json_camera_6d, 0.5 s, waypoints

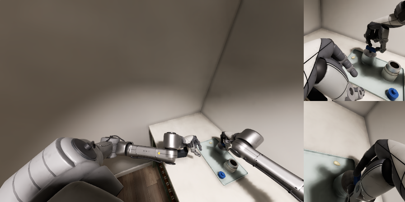R 483 300 685, 5 85 52, 19 -52 84, 8, tips 17 33 123, 18 69 124, 7 47 80, -11 43 71. L 286 304 610, 59 79 14, -52 51 -68, 13, tips 15 -30 134, 16 -71 135, 7 -47 81, -11 -43 71. Base. Camera 751, 0 -81 -59
{"right": {"position": [0.483, 0.300, 0.685], "rotation": [-0.981, -0.058, 0.185, 0.188, -0.516, 0.836], "gripper": 0.008, "thumb": [0.017, 0.033, 0.123], "index": [0.018, 0.069, 0.124], "middle": [0.007, 0.047, 0.080], "ring": [-0.011, 0.043, 0.071]}, "left": {"position": [0.286, 0.304, 0.610], "rotation": [0.611, -0.336, -0.717, -0.522, 0.509, -0.684], "gripper": 0.013, "thumb": [0.015, -0.030, 0.134], "index": [0.016, -0.071, 0.135], "middle": [0.007, -0.047, 0.081], "ring": [-0.011, -0.043, 0.071]}, "base": [0.000, 0.000, 0.000]}

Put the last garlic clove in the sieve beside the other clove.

{"right": {"position": [0.463, 0.279, 0.758], "rotation": [-0.982, 0.011, 0.191, 0.150, -0.576, 0.804], "gripper": 0.008, "thumb": [0.016, 0.033, 0.123], "index": [0.018, 0.069, 0.124], "middle": [0.007, 0.047, 0.080], "ring": [-0.011, 0.043, 0.071]}, "left": {"position": [0.262, 0.323, 0.583], "rotation": [0.598, -0.304, -0.741, -0.572, 0.486, -0.661], "gripper": 0.013, "thumb": [0.015, -0.030, 0.134], "index": [0.016, -0.072, 0.135], "middle": [0.007, -0.047, 0.080], "ring": [-0.011, -0.043, 0.071]}, "base": [0.000, 0.000, 0.000]}
